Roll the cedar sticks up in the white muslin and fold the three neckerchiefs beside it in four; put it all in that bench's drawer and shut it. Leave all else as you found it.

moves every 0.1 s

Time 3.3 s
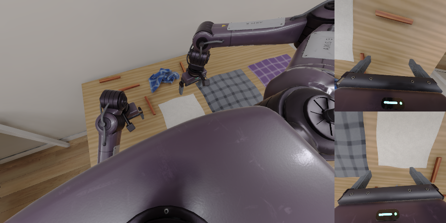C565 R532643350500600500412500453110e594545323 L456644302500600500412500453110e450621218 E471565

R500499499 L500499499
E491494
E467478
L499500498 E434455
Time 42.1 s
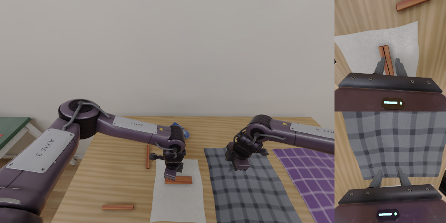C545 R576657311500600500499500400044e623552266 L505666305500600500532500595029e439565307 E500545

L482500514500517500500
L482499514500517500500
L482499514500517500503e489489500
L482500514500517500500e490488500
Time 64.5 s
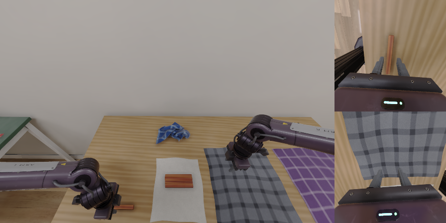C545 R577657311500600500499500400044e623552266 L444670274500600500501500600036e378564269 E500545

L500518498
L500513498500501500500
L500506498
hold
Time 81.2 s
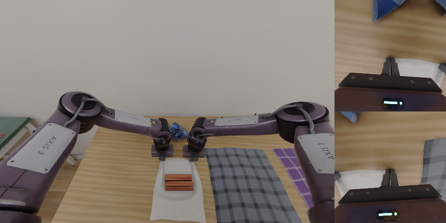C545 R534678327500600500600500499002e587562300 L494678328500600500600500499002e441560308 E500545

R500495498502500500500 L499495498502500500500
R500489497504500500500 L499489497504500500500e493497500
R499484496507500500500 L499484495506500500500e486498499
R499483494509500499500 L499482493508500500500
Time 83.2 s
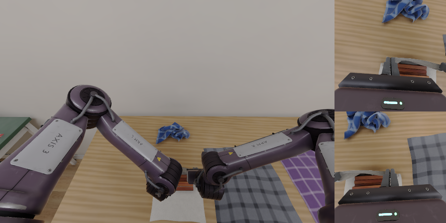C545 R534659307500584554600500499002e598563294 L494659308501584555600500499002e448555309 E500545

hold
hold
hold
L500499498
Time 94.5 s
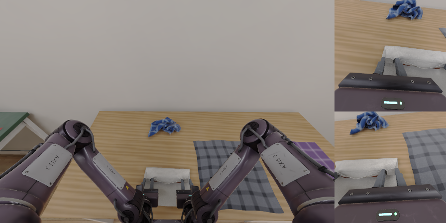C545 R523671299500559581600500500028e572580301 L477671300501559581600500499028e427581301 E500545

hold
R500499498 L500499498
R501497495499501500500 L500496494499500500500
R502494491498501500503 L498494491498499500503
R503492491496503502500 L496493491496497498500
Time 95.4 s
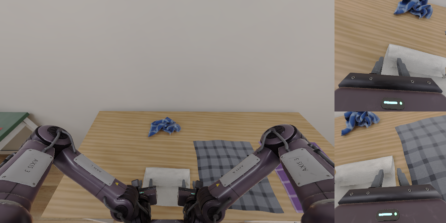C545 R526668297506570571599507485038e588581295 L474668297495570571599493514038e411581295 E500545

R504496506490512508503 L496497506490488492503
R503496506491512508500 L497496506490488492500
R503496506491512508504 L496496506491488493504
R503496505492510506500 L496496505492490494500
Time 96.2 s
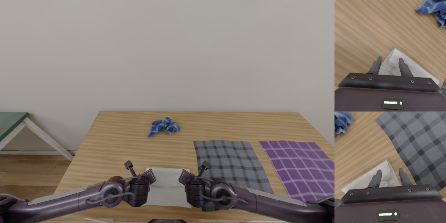C545 R529665302509588547586517452049e609603250 L472665303492587548587482547049e391603252 E500545

R503496506494509506503 L497496504494491495503
R504496506493511506500 L497496506493490494500
R504496507492512507504 L496496507491488493504
R505496507491513507500e447526459 L494496507490487493500e556528457
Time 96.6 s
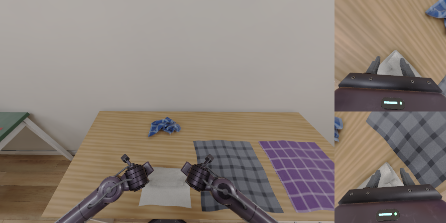C545 R531664306507593535575518437056e594617226 L470664306494593535576482562056e407618227 E500545

R505495506491513507503e446521473 L495495507491487493503e555520473
R503495507491512507500e449516485 L497495506492488494500
R501496507492511506500e455511495 L498496506492489494500
R500496504494508504500e469507501 L499497504494492496500
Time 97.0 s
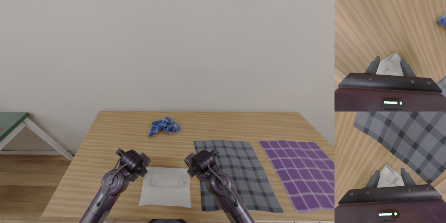C545 R533663308501598521560515422059e570625217 L468662309499598521562484577059e430625218 E500545

R500497502497505502500 L500497502497495498500
R500498500499502501500 L499497501499498499500
L500499499
hold
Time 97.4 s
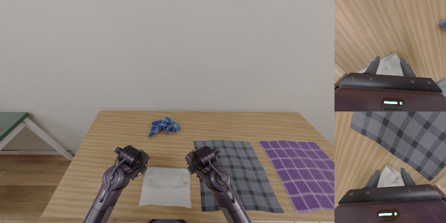C545 R533662309500599517557514419059e566625217 L468662309500599517558486580059e434626218 E500545

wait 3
R500499500
L500499499
R500499500
hold
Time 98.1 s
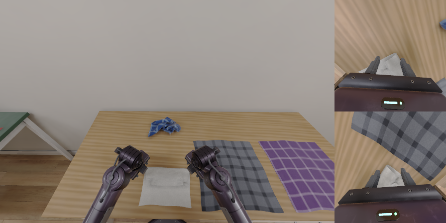C545 R533662309500598517557514419059e566626217 L468662310500598517558486580059e434626218 E500545

hold
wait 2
R500500499e500496500 L500500499e500497500
Re501492499 Le499492500
Re502489499 Le498489500
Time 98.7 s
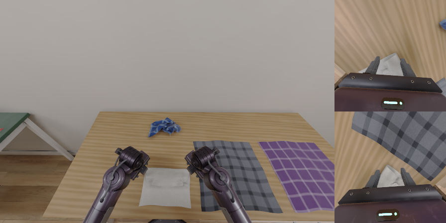C545 R533664309500598517557514419059e566626217 L468664310500598517558486580059e434626218 E500545

Re502486499 Le497486500
R500501499e503484499 Le496484500
Re503482499 Le495482500
Re503480500 Le495480500
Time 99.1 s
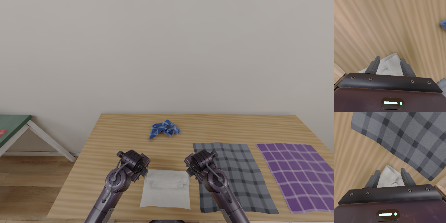C545 R533671309500598517557514419059e568626217 L468671309500598517558486580059e432626218 E500545

Re503479500 L500500499e495479501
Re503480501 Le496479502
Re502480501 Le496480502
R500499499e502482501 Le497481502
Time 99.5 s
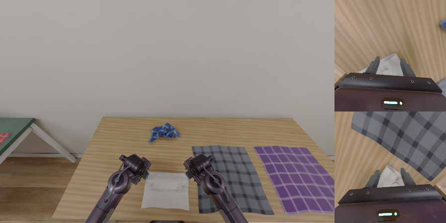C545 R533680309500598517557514419059e569626217 L468680309500598517558486580059e430626218 E500545

Re502484502 Le497483502
Re501486502 L500499499e498486502
R500499499e500489501 Le499489502
Re500492501 L500499499e499492502
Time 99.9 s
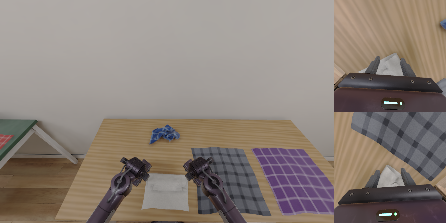C545 R533686309500598517557514419059e570625217 L468686309500598517558486580059e428625219 E500545

R500498499 L500498499e500495501
Le501498501
R500499499
hold
hold
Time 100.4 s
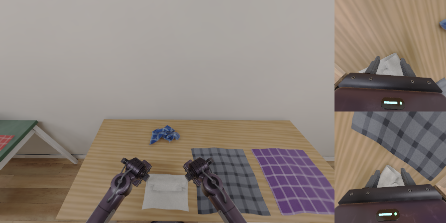C545 R533687309500598517557514419059e570625217 L468687309500598518558486580059e428625219 E500545

R498500499500502500503 L500500499499498499500
R495500499499504500506 L500500499498496497503
R491501498498506501500 L500500499497494495500
R487501498498509501505 L499501499496492493504
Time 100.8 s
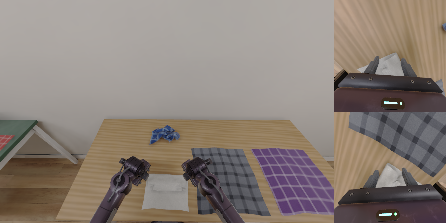C545 R530688309501599515550513415069e569625219 L468687310505599514551486585063e434625217 E500545

R485502498497511501500 L499501499495490491500
R486502498497511501500 L500501498494489491500
R490501499498507501500 L500500498496493495500
Le502501504
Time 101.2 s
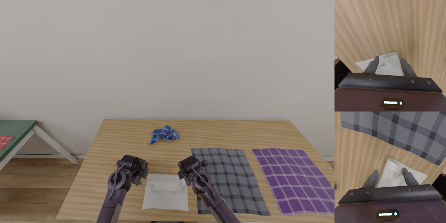C545 R525688309501599512539510409069e567626223 L468688309513599508539487591063e449625215 E500545

Le494502506
Le494502507
R500499499 Le495502508
Le495502508
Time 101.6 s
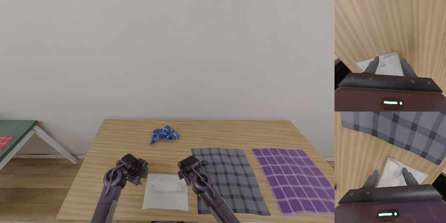C545 R525688309501599512539510408069e567626223 L468687309513599508539487591063e446626218 E500545

R498500499500502500504 L500500500499498498503e501501508
R491501498498507500500 L500500499497494494500e521500508
R487501498497509501500 L501500499496492492500
R492501499498506501500 L501500499497495495500e517500510
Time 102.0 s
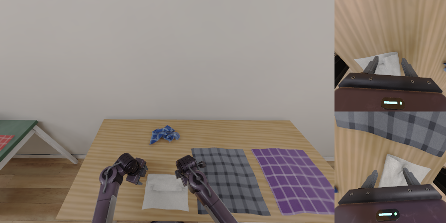C545 R521689308501600509530508405073e565627225 L468688309520598506530488595066e453626221 E500545

R498500499 Le497502512
Le489503512
Le487503512
Le485503513
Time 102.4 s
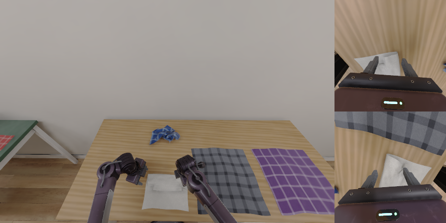C545 R521689308501600508529508405073e565627225 L468688309520598506530488595066e449627225 E500545

Le482503513
Le478501513
Le473500513
Le469499514
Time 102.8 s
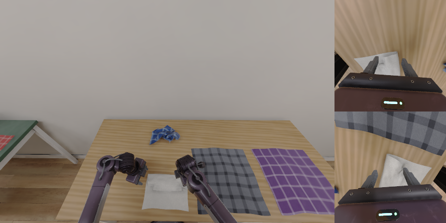C545 R521689308501600508529508405073e565627225 L468688309520598506530488595066e439628230 E500545

Le466497514
Le464494515
Le464491516
L500499499e465489517
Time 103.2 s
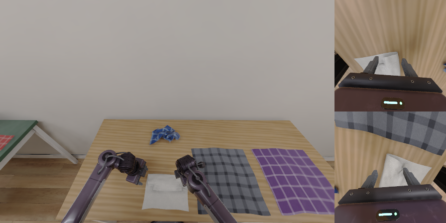C545 R521689308501600508529508405073e565627225 L468688309520598506530488595066e423625236 E500545

Le467488519
Le469486520
Le471484521
Le474482521
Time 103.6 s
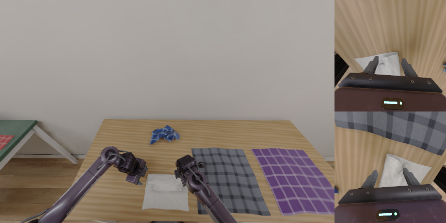C545 R521689308501600508529508405073e565627225 L468688309520598506530488595066e409619245 E500545

Le476481522
R500499499500500500504 L500499499e479480522
R496500499499503500500 L500500498498496497500e485485515
R489502499498509501508 L500500499495491493503
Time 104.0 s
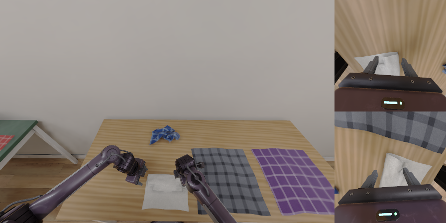C545 R519689308501600507525507404080e564627226 L468688309523597504526490596066e400611252 E500545

R484503498497512501500 L500500499494489490500
R483502497497513501504 L499500499494489490500
R483502498497512501500 L499500499494489491500
R486502498497511501500 L500500499495490491500
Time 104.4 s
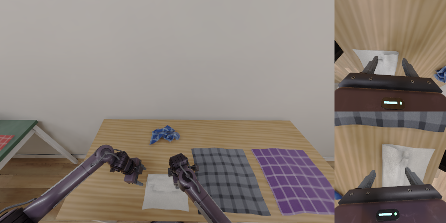C545 R512691308501600502507502400085e560628229 L467688309537593500508497600069e399611250 E500545

R489501498497509501500 L501500500496492493500
R493501498498505501500 L501500499497495496500
R497500499500503500500 L502499499499497498500
R500500499500501500500 L501499499500499499500
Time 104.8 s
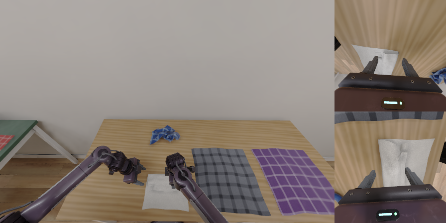C545 R509691307500600500499500400085e557628231 L468689309542591500500500600069e399611248 E500545

hold
R501499499 L501500499
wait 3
R502500499
hold
